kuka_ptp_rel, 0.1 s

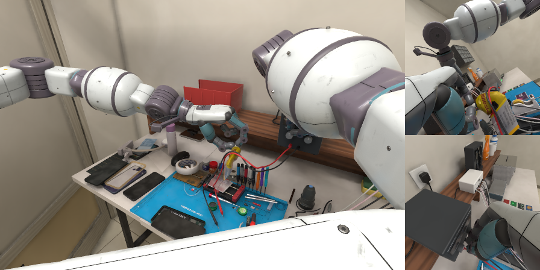R joints 133 57 -94 96 64 -87 133, 869 -384 278, 43 30 -85, 14 -95 -27, 0, tips 21 49 153, 30 64 155, 6 63 154. L joints 125 24 -99 100 -117 7 -152, 726 -270 248, 19 -59 -78, -23 75 -62, 0, tips 24 -45 133, 27 -68 135, 9 -55 79. Torso joints 346. Camera 241 -473 560, 74 49 -47, 54 -84 -2

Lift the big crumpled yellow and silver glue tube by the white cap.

R: PTP_REL {A1 -0.06, A2 -0.32, A3 0.06, A4 -0.33, A5 -0.01, A6 0.00, A7 -0.02}
L: GRIP(0.3)
